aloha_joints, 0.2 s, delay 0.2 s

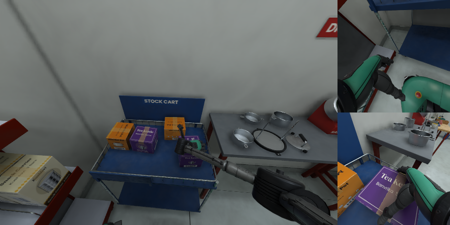R joints 43 19 -72 73 2 -87 149, 548 -143 812, 48 8 -88, 16 -99 -1, 96, tips 22 -35 108, 20 119 116, 4 117 118, -13 119 114, -30 123 86. L joints -33 38 -30 98 -20 -44 113, 164 257 626, -4 -31 -95, -66 -71 26, 96, tips 15 12 123, 21 -106 124, 4 -106 125, -12 -107 122, -28 -104 102. Torso joints 357. Base. Head 0 36. Camera 100 1 1428, 79 0 -61, 0 -100 0
[-0.567, 0.669, -0.520, 1.711, -0.345, -0.763, 1.967, 1.00, 0.015, 0.012, 0.123, 0.021, -0.106, 0.124, 0.004, -0.106, 0.125, -0.012, -0.107, 0.122, -0.028, -0.104, 0.102, 0.754, 0.340, -1.257, 1.279, 0.036, -1.519, 2.600, 1.00, 0.022, -0.035, 0.108, 0.020, 0.119, 0.116, 0.004, 0.117, 0.118, -0.013, 0.119, 0.114, -0.030, 0.123, 0.086, 0.357, 0.000, 0.000, 0.000, 0.001, 0.627]

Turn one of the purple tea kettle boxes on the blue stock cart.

[-0.567, 0.670, -0.520, 1.715, -0.342, -0.767, 1.965, 1.00, 0.015, 0.012, 0.123, 0.021, -0.106, 0.124, 0.004, -0.106, 0.125, -0.012, -0.107, 0.122, -0.028, -0.104, 0.102, 0.763, 0.483, -1.339, 1.412, 0.036, -1.316, 2.452, 1.00, 0.015, -0.029, 0.111, 0.021, 0.113, 0.119, 0.005, 0.117, 0.118, -0.013, 0.117, 0.115, -0.030, 0.122, 0.087, 0.356, 0.000, 0.000, 0.000, 0.002, 0.627]
